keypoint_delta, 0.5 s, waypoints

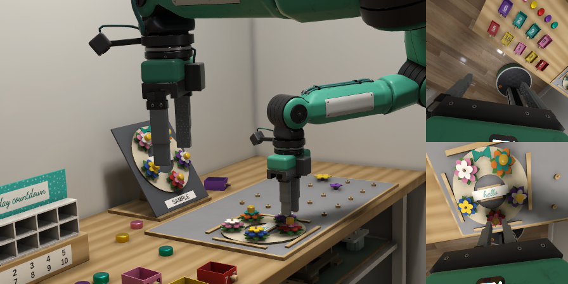R 150 413 1421, 0 100 0, 58 0 82, 23. L -60 174 911, 0 100 0, 19 0 98, 110. Base. Camera 483, -1 18 98, 100 4 0

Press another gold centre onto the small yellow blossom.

R515500687497500494504500504 L500500501500499500500499500 B500500500
